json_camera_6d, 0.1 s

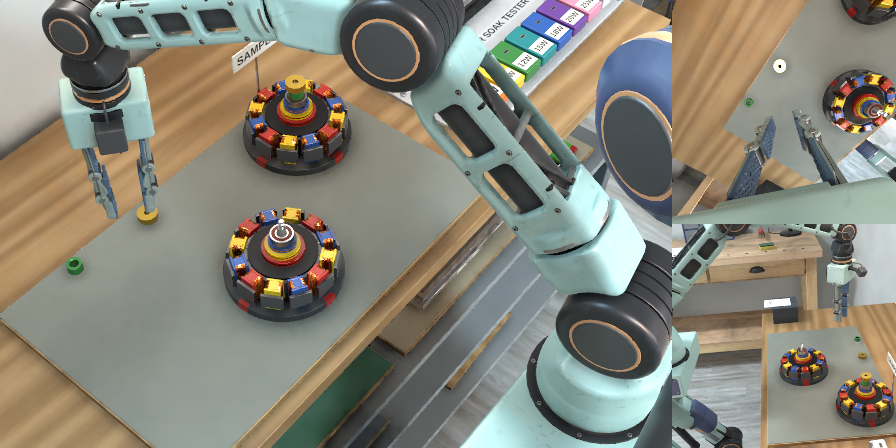R -258 -33 1250, 0 64 77, 97 -18 15, 34. Base. Camera 1106, 0 -64 -77
{"arm": {"position": [-0.258, -0.033, 1.250], "rotation": [-0.233, -0.745, 0.625, 0.973, -0.179, 0.149], "gripper": 0.034}, "base": [0.000, 0.000, 0.000]}

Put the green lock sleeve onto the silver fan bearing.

{"arm": {"position": [-0.311, -0.008, 1.284], "rotation": [-0.398, -0.705, 0.587, 0.917, -0.301, 0.260], "gripper": 0.034}, "base": [0.000, 0.000, 0.000]}
